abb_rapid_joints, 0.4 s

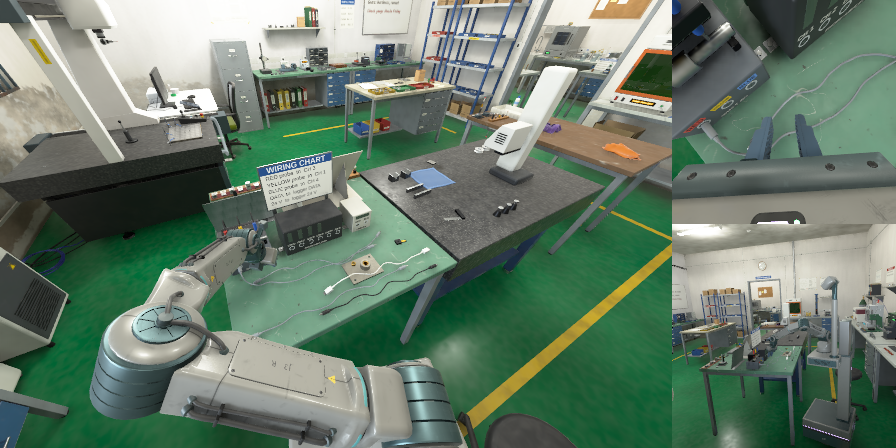R joints -82 62 -67 104 61 39 10, 553 280 100, 40 -12 -91, -30 -95 0, 26. Torso joints 579. Base. Head -10 42. Camera 6 136 747, 73 -13 -67, -17 -98 0
MoveAbsJ [-81.7,61.8,-66.9,104.2,60.8,38.6,9.8], vmax, fine, tool0;
g_MoveTo 26.5;
Set_torso [579.2];
Set_base [0.0,0.0,0.0];
Set_head [-10.0,42.0];

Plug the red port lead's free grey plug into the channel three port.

MoveAbsJ [-73.0,62.7,-68.3,107.4,61.6,38.6,12.5], vmax, fine, tool0;
Set_torso [580.3];
Set_base [-0.1,0.0,0.0];
